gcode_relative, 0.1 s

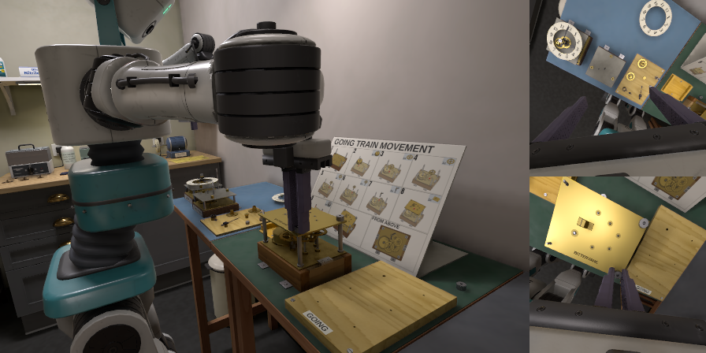R 321 -303 134, 0 0 -100, 29 -96 0, 14. L 353 239 317, 0 0 -100, 61 -79 0, 128. Base. Camera 1 -772 357, 46 86 -21, 87 -49 -7

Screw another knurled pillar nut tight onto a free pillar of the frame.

T1 G91 G1 X0.0 Y0.0 Z0.0 A-0.2 B-0.1 C-11.7 S0.0
